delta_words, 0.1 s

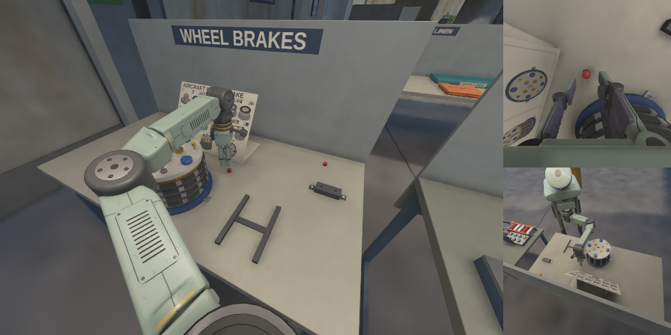R -99 446 576, 0 100 -1, -6 -1 -100, 38. Base. Head -8 40. Camera 510, 0 64 77, 100 0 0

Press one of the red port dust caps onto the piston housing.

R right 6 down 14 away 3 tipaway 0
